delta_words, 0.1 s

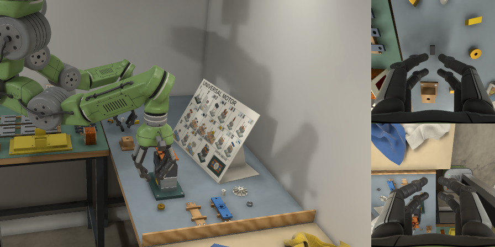R -46 627 1044, 0 100 1, -95 0 -30, 20, tips 18 -18 147, 18 18 146, -18 18 147, -18 -18 147. L -219 857 1833, -1 100 0, 95 1 31, 19, tips 18 17 146, 18 -17 146, -18 -17 146, -18 17 147. Base. Camera 1703, 3 42 91, 100 -7 0

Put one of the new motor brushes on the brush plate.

R near 1 tipaway 0 open 1t500500500i500500500m500500500r500500500 L down 1 close 1t500499500i500500500m500500500r500500500 B500500500
